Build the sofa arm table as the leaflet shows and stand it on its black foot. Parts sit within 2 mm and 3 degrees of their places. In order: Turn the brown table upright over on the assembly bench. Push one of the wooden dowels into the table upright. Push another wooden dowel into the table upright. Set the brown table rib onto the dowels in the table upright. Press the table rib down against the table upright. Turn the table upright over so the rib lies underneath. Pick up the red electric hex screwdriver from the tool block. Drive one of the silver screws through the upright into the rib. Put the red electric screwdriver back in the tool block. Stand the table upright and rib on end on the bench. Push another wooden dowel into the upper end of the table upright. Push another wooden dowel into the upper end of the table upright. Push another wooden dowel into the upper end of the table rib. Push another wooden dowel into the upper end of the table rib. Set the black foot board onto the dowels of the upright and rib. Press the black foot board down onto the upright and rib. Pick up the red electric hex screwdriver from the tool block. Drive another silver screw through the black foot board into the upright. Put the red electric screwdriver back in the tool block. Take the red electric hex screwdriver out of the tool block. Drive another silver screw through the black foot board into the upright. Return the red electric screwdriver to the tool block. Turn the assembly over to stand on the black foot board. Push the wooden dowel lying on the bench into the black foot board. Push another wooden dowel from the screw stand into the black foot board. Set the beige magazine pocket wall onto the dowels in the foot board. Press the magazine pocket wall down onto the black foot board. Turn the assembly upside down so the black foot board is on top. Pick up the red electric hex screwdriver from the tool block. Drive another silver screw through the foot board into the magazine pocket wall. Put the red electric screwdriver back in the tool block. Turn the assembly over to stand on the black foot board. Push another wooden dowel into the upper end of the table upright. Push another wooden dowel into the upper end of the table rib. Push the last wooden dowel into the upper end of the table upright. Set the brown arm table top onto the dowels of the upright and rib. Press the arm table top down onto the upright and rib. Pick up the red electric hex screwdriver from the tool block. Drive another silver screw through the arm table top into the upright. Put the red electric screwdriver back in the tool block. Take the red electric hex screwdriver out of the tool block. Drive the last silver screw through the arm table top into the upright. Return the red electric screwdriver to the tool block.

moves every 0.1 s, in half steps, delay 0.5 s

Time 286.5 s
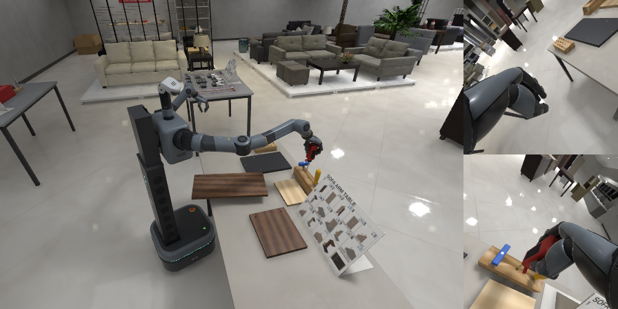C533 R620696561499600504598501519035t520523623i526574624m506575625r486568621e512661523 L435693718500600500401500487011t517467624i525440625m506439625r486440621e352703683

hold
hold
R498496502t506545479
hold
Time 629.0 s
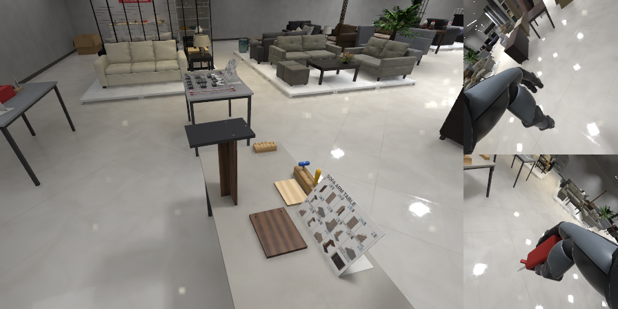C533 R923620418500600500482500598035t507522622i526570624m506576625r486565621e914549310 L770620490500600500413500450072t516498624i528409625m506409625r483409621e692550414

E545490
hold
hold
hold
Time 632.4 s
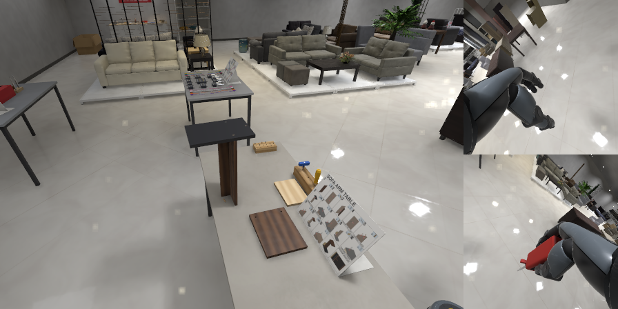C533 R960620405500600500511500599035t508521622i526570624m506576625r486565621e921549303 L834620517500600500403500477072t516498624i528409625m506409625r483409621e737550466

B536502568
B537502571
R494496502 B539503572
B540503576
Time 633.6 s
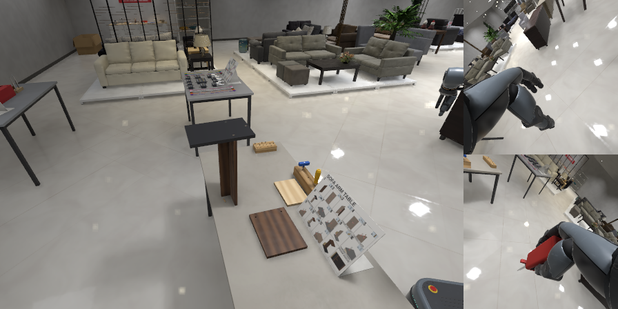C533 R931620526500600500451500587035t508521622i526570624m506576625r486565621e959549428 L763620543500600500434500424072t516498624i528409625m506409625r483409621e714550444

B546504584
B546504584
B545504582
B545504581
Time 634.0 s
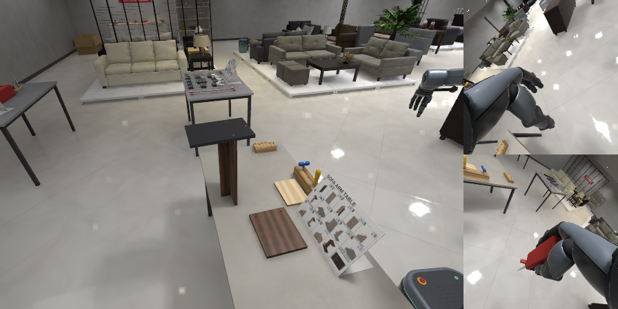C533 R903620563500600500433500574035t508521622i526570624m506576625r486565621e953549466 L735620541500600500453500412072t516498624i528409625m506409625r483409621e710550435

B544504579
B543504578
B542504576
B541504574
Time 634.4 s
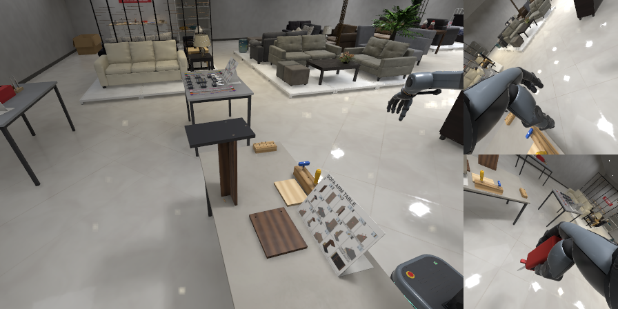C533 R860620596500600500416500553035t508521622i526570624m506576625r486565621e934549516 L704620531500600500478500402072t516498624i528409625m506409625r483409621e708550422

Rt511547480r501500500 B539504570
L501500498 B537503566
B536503564
Rr500497499 B535503562
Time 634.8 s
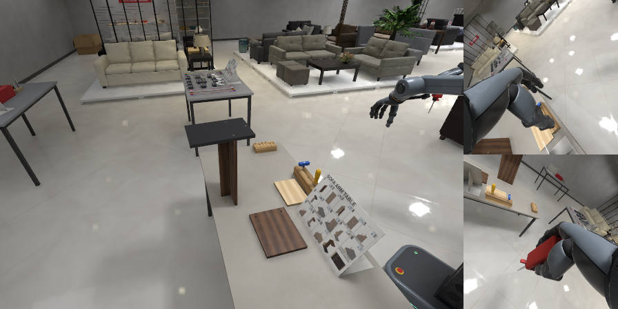C533 R807620618500600500404500528035t508521622i526570624m506576625r486565621e896549566 L675620512500600500506500400072t516498624i528409625m506409625r483409621e710550406

B532503558
L500500497 B529503552
R503496497 B527502547
B525502541
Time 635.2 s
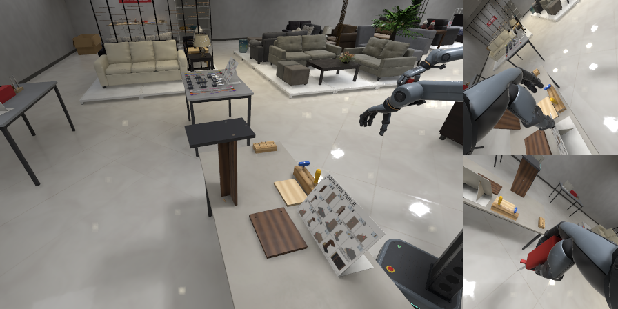C533 R768621624500600500400500509035t506522622i526570624m506576625r486566621e870549587 L659620494500600500525500403072t516498624i528409625m506409625r483409621e713550399

L504498499 B523502538
B521502534
B518501529
R503498500 B515501523
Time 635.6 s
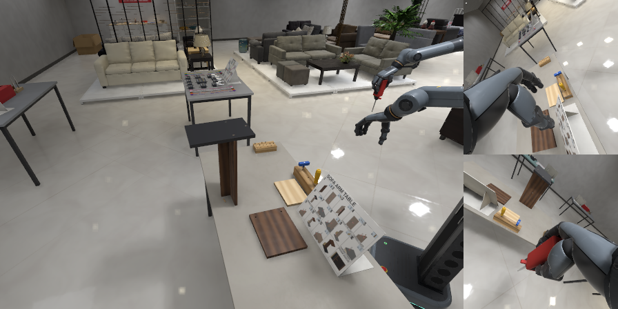C533 R729621622500600500401500489034t506522622i526569624m506576625r486566621e836549606 L647620474500600500544500410072t516498624i528409625m506409625r483409621e718550391

B513501520
L504498499 B510501517
L503498501 B507501512
R504496500t514546480r500496499 B504501508
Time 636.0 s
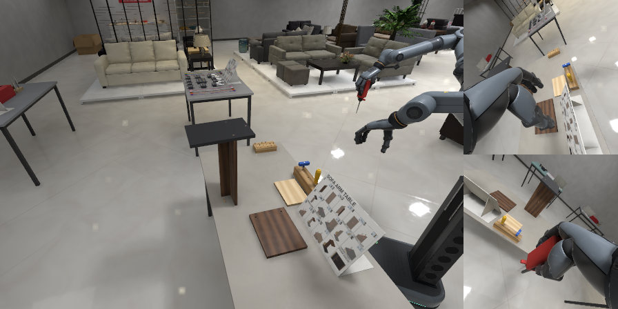C533 R700620615500600500403500475034t506522622i526569624m506576625r486566621e806549616 L640620457500600500556500417072t516498624i528409625m506409625r483409621e722550385

hold
hold
Rt512547480r500498500 L504498500
hold
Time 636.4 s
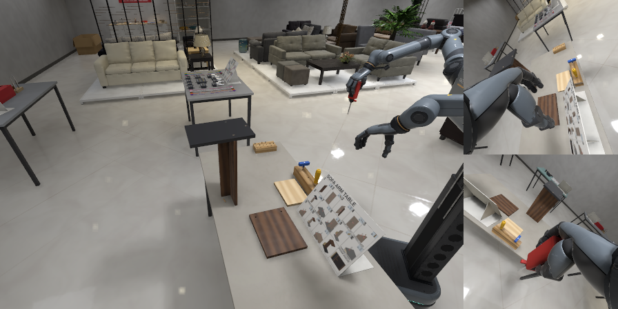C533 R688621612500600500405500470034t506522622i526569624m506576625r486566621e797549618 L638621451500600500561500421072t516498624i528409625m506409625r483409621e724550383

hold
Rr500501500
hold
hold
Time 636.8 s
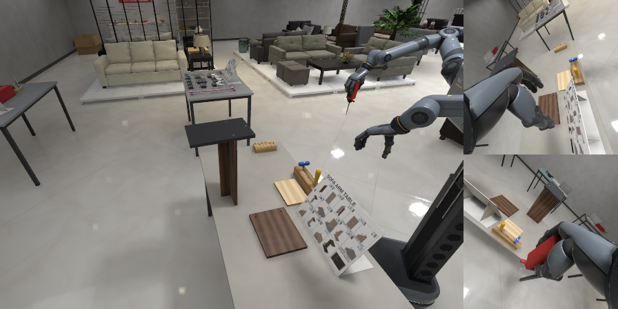C533 R687620612500600500405500469035t508521622i526570624m506575625r486565621e795549618 L637620450500600500562500421072t516498624i528409625m506409625r483409621e723550383

Rr500496499
hold
B500500500 E499500
E487503
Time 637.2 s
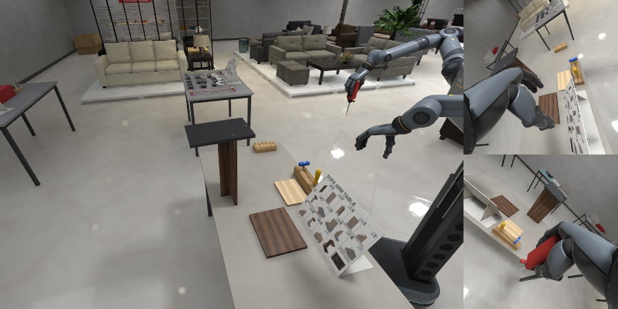C533 R686620611500600500405500468035t507521622i526570624m506576625r486565621e795549618 L638620449500600500562500421072t516498624i528409625m506409625r483409621e724550383

Rr500498499 E465508
E435515
E406522
Rr500495499 E379529
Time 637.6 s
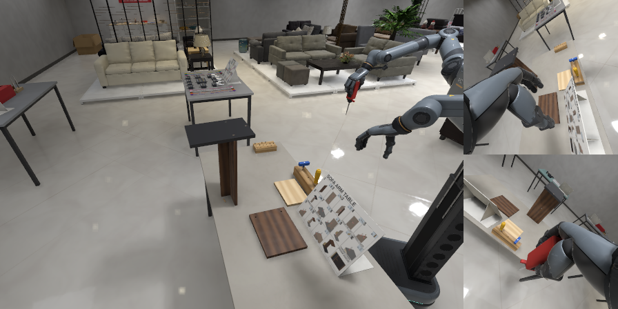C533 R686620611500600500405500468035t507521622i526570624m506576625r486565621e794549618 L638620449500600500562500421072t516498624i528409625m506409625r483409621e724550383

E358534
E345537
Rr500498500 E339538
E340538
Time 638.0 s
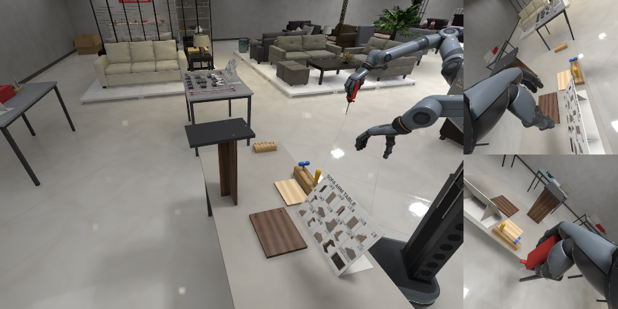C533 R686620611500600500405500468035t507521622i526570624m506576625r486565621e794549618 L638620449500600500562500421072t516498624i528409625m506409625r483409621e724550383

E351536
Rr500499500 E368532
E392526
E421519
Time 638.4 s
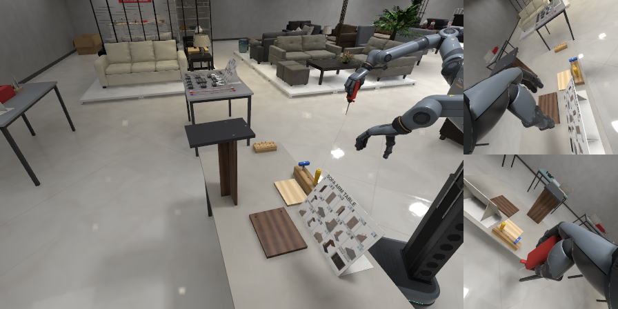C533 R686620611500600500405500468035t507521622i526570624m506576625r486565621e794549618 L638620449500600500562500421072t516498624i528409625m506409625r483409621e724550383

E452511
hold
hold
hold
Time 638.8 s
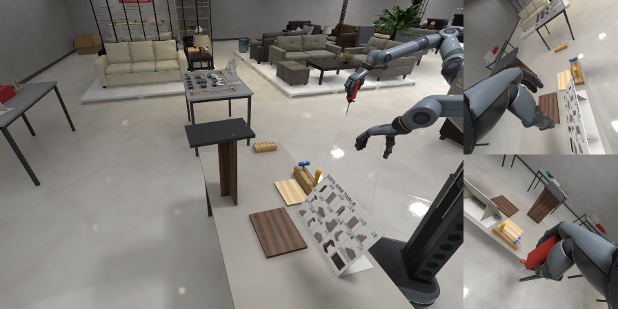C533 R686620611500600500405500468035t507521622i526570624m506576625r486565621e795549618 L638620449500600500562500421072t516498624i528409625m506409625r483409621e724550383

hold
hold
hold
E502499
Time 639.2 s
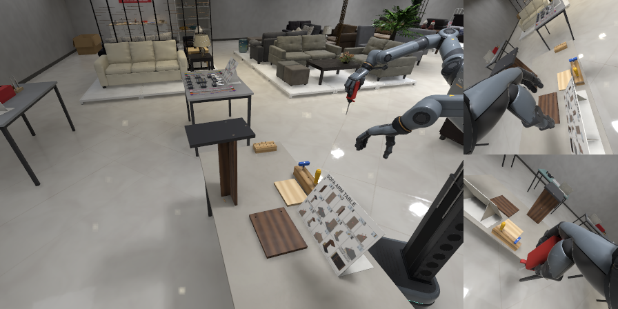C533 R686620611500600500405500468035t507521622i526570624m506576625r486565621e795549618 L638620449500600500562500421072t516498624i528409625m506409625r483409621e724550383

E516484
E540459
E563434
E571425
E558439
hold
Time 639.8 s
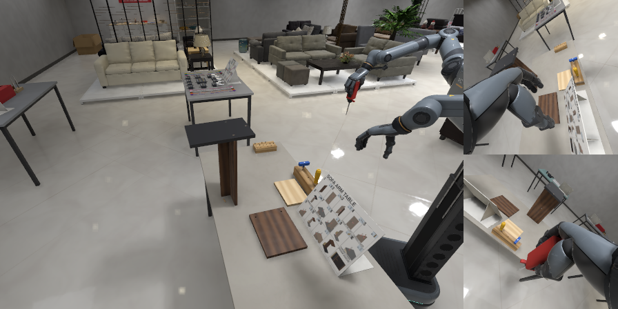C533 R686620611500600500405500468035t507521622i526570624m506576625r486565621e794549618 L638620449500600500562500421072t516498624i528409625m506409625r483409621e724550383

hold
hold
hold
hold
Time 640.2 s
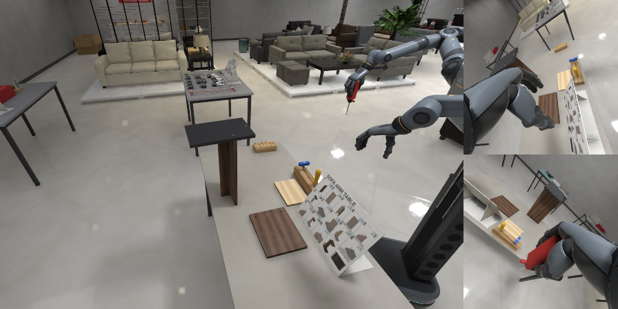C533 R686620611500600500405500468035t507521622i526570624m506576625r486565621e794549618 L638620449500600500562500421072t516498624i528409625m506409625r483409621e724550383

hold
hold
E492508
E471530
E445557
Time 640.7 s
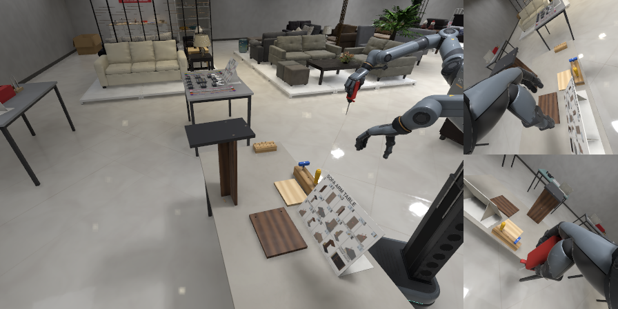C533 R686620611500600500405500468035t507521622i526570624m506576625r486565621e794549618 L638620449500600500562500421072t516498624i528409625m506409625r483409621e724550383

E429574
E434570
E456546
hold
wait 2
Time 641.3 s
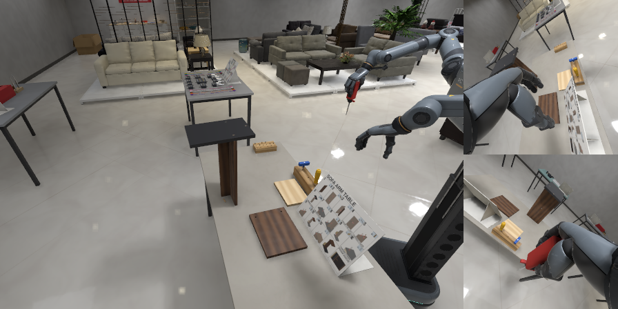C533 R686620611500600500405500468035t507521622i526570624m506576625r486565621e794549618 L638620449500600500562500421072t516498624i528409625m506409625r483409621e724550383

hold
hold
hold
R493516490496512491500
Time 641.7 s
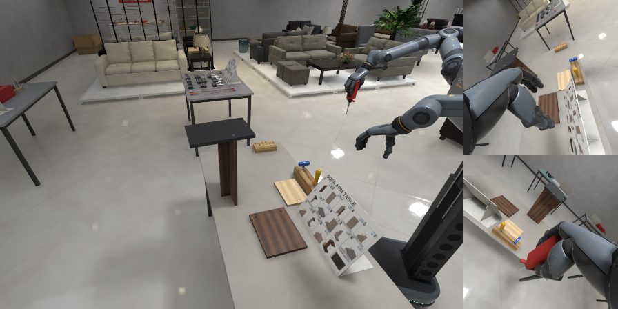C533 R686620611500600500405500468035t507521622i526570624m506576625r486565621e795549618 L638620449500600500562500421072t516498624i528409625m506409625r483409621e724550383

R484532482490524483500
R479538478490526480500
R479540478490526480500
R482542479491528482500
R483542477491530482500
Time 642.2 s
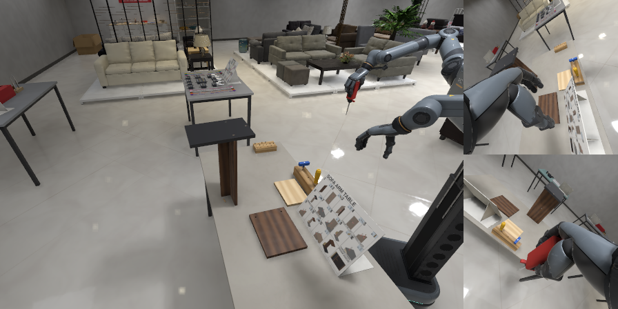C533 R686621611501600500405501470035t507521622i526570624m506576625r486565621e794549618 L638620449500600500562500421072t516498624i528409625m506409625r483409621e724550383

R482540476494530482500
R482542476494530482500
R482544476495530484500
R481544474498530484500
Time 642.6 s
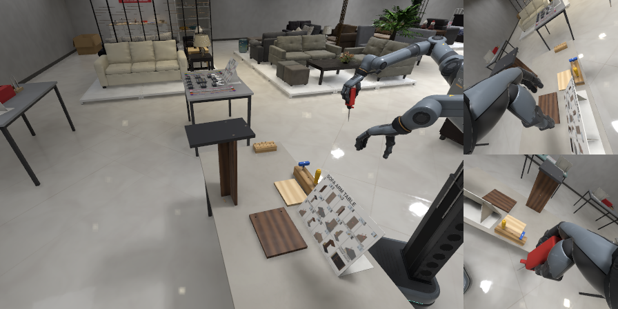C533 R682631606517598489402516491035t507521622i526570624m506576625r486565621e785560624 L637620449500600500562500421072t516498624i528409625m506409625r483409621e724550383

R481544474501532484500
R480546473502532486500
R480546473505532486500
R481546471508532487500
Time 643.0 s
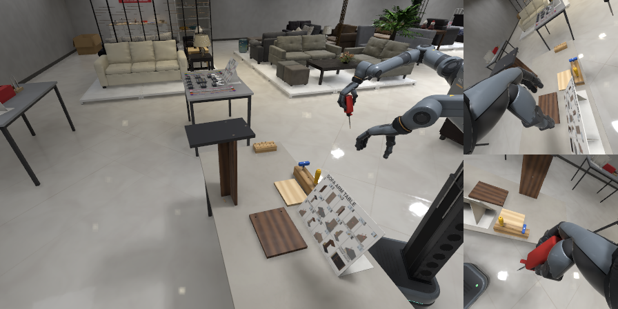C533 R678641600527594479405530513035t507521622i526570624m506576625r486565621e776571626 L638620449500600500562500421072t516498624i528409625m506409625r483409621e724550383

R483546473509532488500
R483546473510530490500
R481546471513530491500
R481546471514532492500
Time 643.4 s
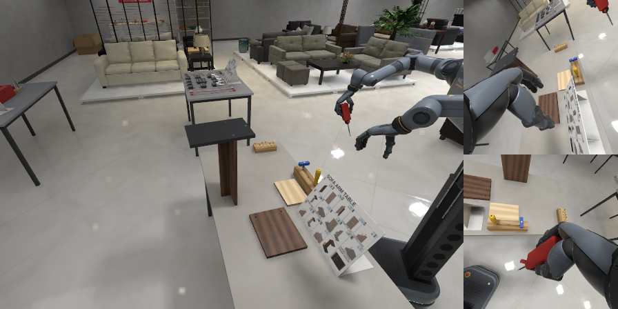C533 R674651594532591474416540536035t507521622i526570624m506576625r486566621e766582626 L638620449500600500562500421072t516498624i528409625m506409625r483409621e724550383

R483548470515532497500
R482548469516530501500e458534474
R483548467516528505500m500481494r500499499e461534471
R483546470520526510500e467538469
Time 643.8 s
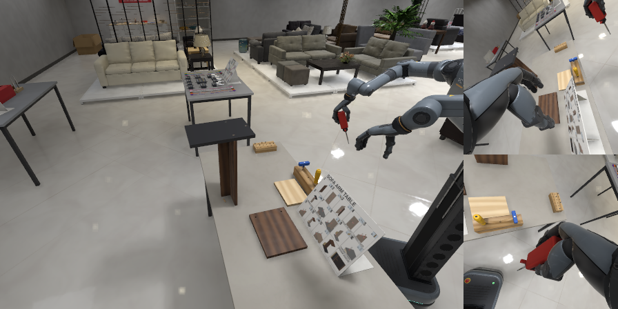C533 R670660589533590473428543555035t507521622i526570624m506576625r486566621e758589623 L638620449500600500562500421072t516498624i528409625m506409625r483409621e724550383

R486548471519526513500e472540469
R486546471520524517500r501494498
R486544471521522519500
R487544469521520519500
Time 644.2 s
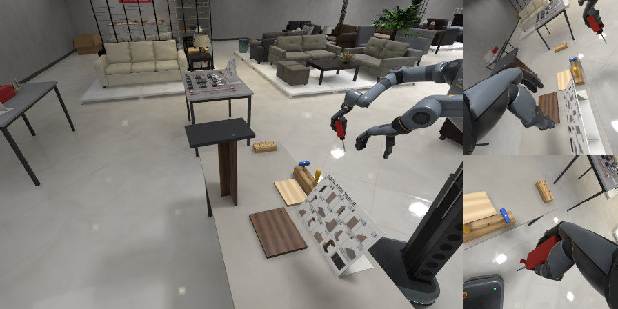C533 R666671583528593476445536575035t507521622i526570624m506576625r486566621e747598618 L638620449500600500562500421072t516498624i528409625m506409625r483409621e724550383

R489542471521520519500
R490544473520518517500
R494546482514512512500
R497544492508506507500
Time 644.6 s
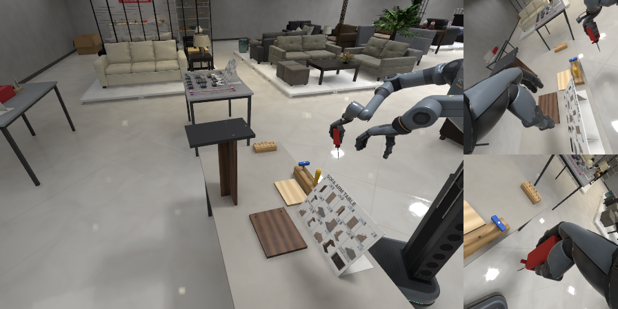C533 R662682577514598486458518589035t507521622i526570624m506576625r486565621e741606611 L638620449500600500562500421072t516498624i528409625m506409625r483409621e724550383

R500528497e492508486
R502508499
hold
hold
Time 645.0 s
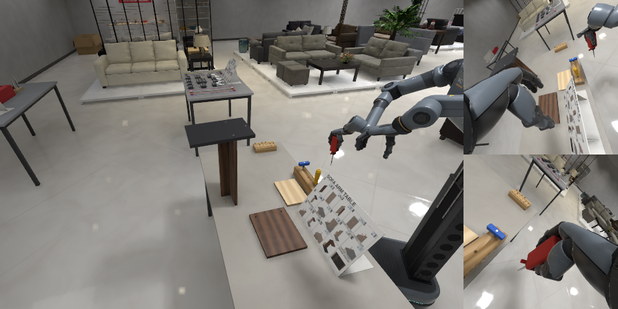C533 R658692571499600500469500595035t507521622i526570624m506576625r486565621e736616601 L638620449500600500562500421072t516498624i528409625m506409625r483409621e724550383

R467482485
R435472473
R441490474
R469516485
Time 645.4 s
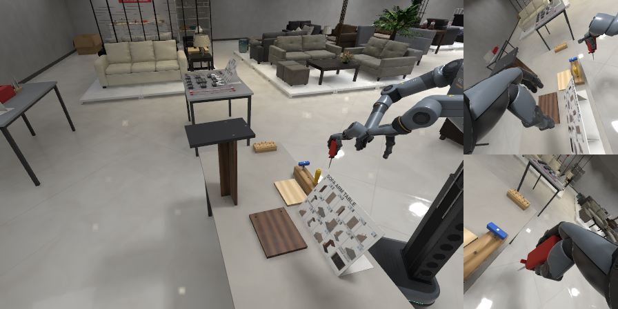C533 R658698571497600502471497596035t507521622i526570624m506576625r486565621e734618597 L638620449500600500562500421072t516498624i528409625m506409625r483409621e724550383

R488516494
hold
hold
hold
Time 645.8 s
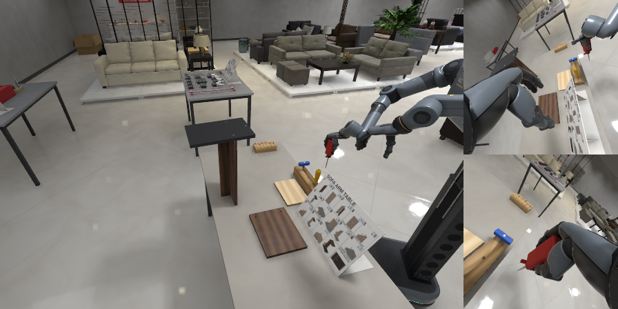C533 R648695567497600502471497596035t507521622i526570624m506576625r486565621e728618590 L638620449500600500562500421072t516498624i528409625m506409625r483409621e724550383

B501500501
B509500507
B523500519
B537501530
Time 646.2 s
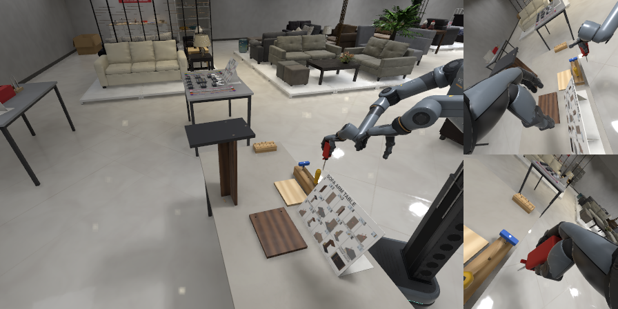C533 R646697566497600502471497596035t507521622i526570624m506576625r486565621e727619587 L638620449500600500562500421072t516498624i528409625m506409625r483409621e724550383

R488504501 L487506499 B545501536
B545501534
B537501528
B523500518
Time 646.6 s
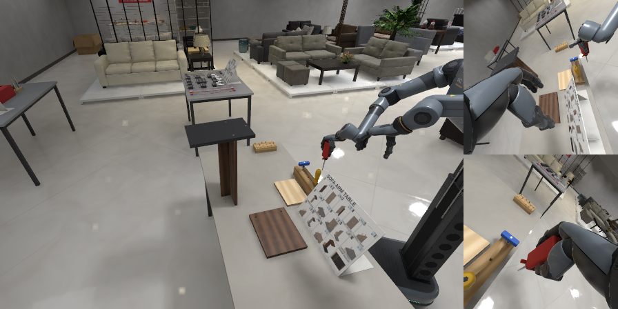C533 R642697564497600502468497595035t507521622i526570624m506576625r486565621e720619587 L636619447499600500564501423072t516498624i528409625m506409625r483409621e723550383

L521490500
L530488502
hold
R517492502
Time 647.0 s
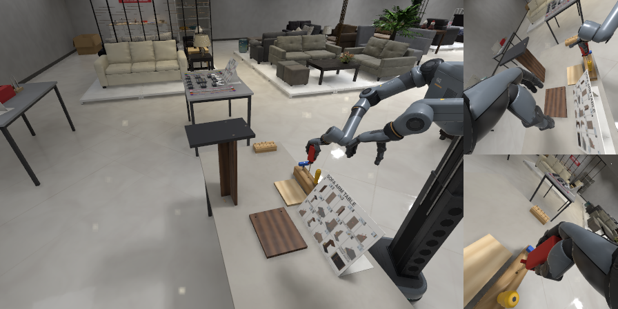C533 R617698555498600502460497591035t507521622i526570624m506576625r486565621e698619586 L622621438500600500571500429072t516498624i528409625m506409625r483409621e718550382

hold
hold
hold
hold
